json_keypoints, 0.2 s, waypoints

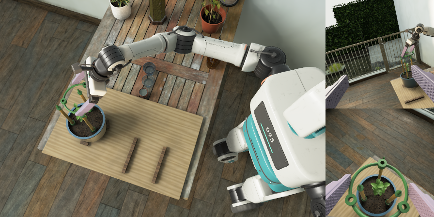R 721 -314 362, 61 -1 -79, -3 -100 -1, 117. L 304 315 567, 77 -63 -10, -63 -76 -11, 128. Base. Camera 519 158 1285, -8 -36 -93, -97 24 0
{"right": {"points": [647.4, -312.8, 456.7, 722.7, -245.3, 362.5, 719.2, -382.3, 361.2]}, "left": {"points": [210.8, 390.1, 579.9, 256.5, 258.4, 559.2, 350.5, 371.6, 575.4]}, "base": [0.0, 0.0, 0.000]}

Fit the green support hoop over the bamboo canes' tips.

{"right": {"points": [676.1, -315.8, 448.6, 753.0, -254.6, 355.0, 748.6, -381.5, 354.6]}, "left": {"points": [211.0, 390.4, 580.1, 256.6, 258.6, 559.5, 350.7, 371.7, 575.7]}}
